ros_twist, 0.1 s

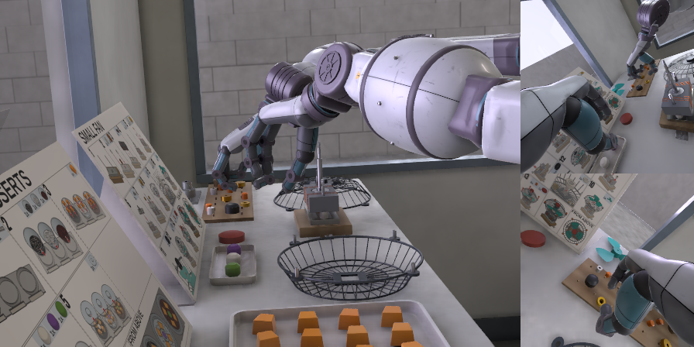R 827 -238 45, 0 1 -100, 98 22 1, 20, tips 24 28 135, 26 83 135, 9 54 93. L 744 97 147, 25 -24 -94, -69 64 -35, 40, tips 22 -28 153, 30 -88 154, 6 -88 154. Base. Camera 707 1263 386, 5 -98 -20, -100 -4 -5

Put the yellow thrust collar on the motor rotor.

right_twist: {linear: {x: 0.003, y: -0.006, z: -0.012}, angular: {x: 0.00, y: 0.00, z: 0.00}}
right_gripper: {position: 0.017}
right_thumb: {thumb_x: -0.001, thumb_y: 0.026, thumb_z: -0.007}
right_index: {index_x: -0.002, index_y: 0.015, index_z: 0.005}
right_middle: {middle_x: -0.005, middle_y: 0.000, middle_z: 0.013}
left_twist: {linear: {x: 0.000, y: 0.000, z: 0.000}, angular: {x: 0.00, y: 0.00, z: 0.00}}
left_gripper: {position: 0.040}
left_thumb: {thumb_x: 0.000, thumb_y: 0.000, thumb_z: 0.000}
left_index: {index_x: 0.000, index_y: 0.000, index_z: 0.000}
left_middle: {middle_x: 0.000, middle_y: 0.000, middle_z: 0.000}
cmd_vel: {linear: {x: 0.000, y: 0.000}, angular: {z: 0.00}}
